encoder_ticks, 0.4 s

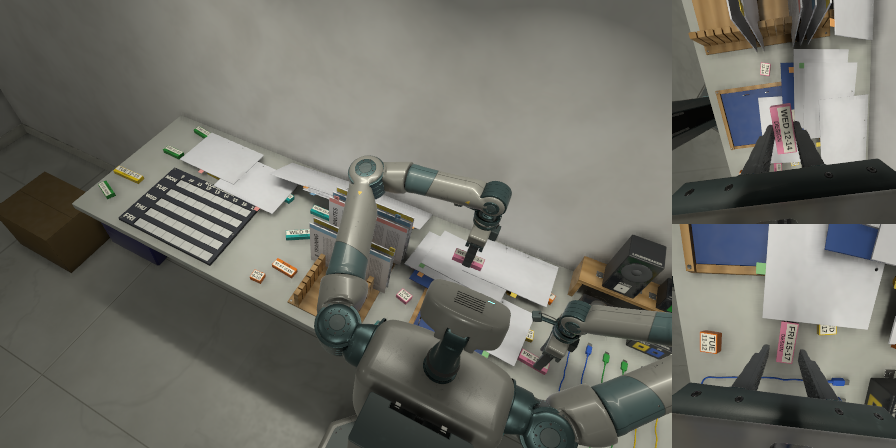R joints -58 135 33 134 83 -51 -3, 434 -280 62, 0 0 -100, 99 -12 0, 54. L joints 103 21 -82 108 -75 98 -1, 513 29 282, 0 0 -100, 100 0 0, 35. Torso joints 658. Base. Camera -371 29 1387, 57 29 -77, 47 -88 2
1386,3586,2421,3574,2996,1466,2017,54,3215,2283,1115,3275,1196,3165,2037,35,658,0,0,2048

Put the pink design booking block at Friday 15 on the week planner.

1336,3609,2423,3551,2952,1487,2048,54,3215,2283,1115,3275,1196,3165,2037,25,658,0,0,2048
